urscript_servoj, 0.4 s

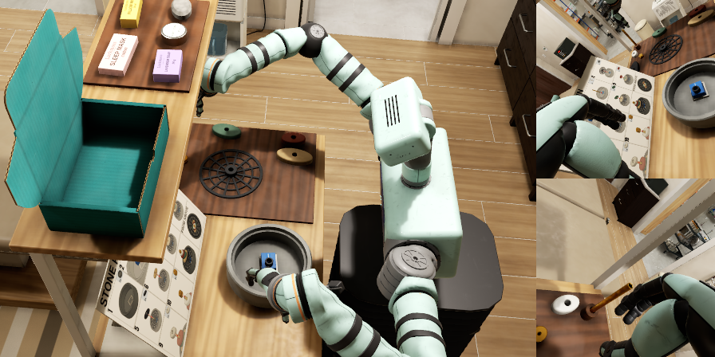R joints 120 62 -93 83 113 -109 124, 626 -257 201, 0 1 -100, 71 -71 -1, 30, tips 13 18 105, 20 61 106, 5 61 105. L joints 112 114 -64 107 165 -101 11, 380 351 312, 0 0 -100, -65 76 0, 81, tips 13 10 103, 18 -89 104, 3 -90 105. Torso joints 189. Base. Camera 389 893 1345, 1 -63 -78, -100 -7 4
servoj([2.0929, 1.0792, -1.6295, 1.4542, 1.9750, -1.8945, 2.1699]) # right
rq_move(160) # right
set_thumb([0.013, 0.018, 0.105]) # right
set_index([0.020, 0.061, 0.106]) # right
set_middle([0.005, 0.061, 0.105]) # right
servoj([1.9502, 1.9955, -1.1220, 1.8728, 2.8721, -1.7707, 0.1933]) # left
rq_move(0) # left
set_thumb([0.013, 0.010, 0.103]) # left
set_index([0.018, -0.089, 0.104]) # left
set_middle([0.003, -0.090, 0.105]) # left
set_torso([0.189])
set_base([0.000, 0.000, 0.0000])

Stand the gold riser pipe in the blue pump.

servoj([2.0243, 0.9915, -1.6420, 1.0691, 1.9349, -1.8916, 2.0724]) # right
set_index([0.020, 0.060, 0.106]) # right
servoj([1.9504, 1.9958, -1.1218, 1.8729, 2.8730, -1.7717, 0.1937]) # left
set_base([0.000, 0.000, -0.0003])
